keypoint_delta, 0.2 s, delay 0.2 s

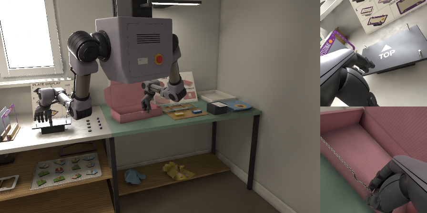R -112 553 1732, 12 98 -17, -69 21 69, 3, tips 16 37 124, 21 56 126, 5 53 124, -11 50 121, -29 51 110. L -702 502 1386, 0 100 0, 68 0 -73, 96, tips 15 12 123, 26 -105 124, 5 -106 125, -16 -106 122, -40 -102 103. Base. Camera 610, -1 29 96, 100 2 0

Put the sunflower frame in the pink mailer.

R500500500514495486485504515t499491500i501511499m500512501r499515501l497516500 L500500500 B500500500
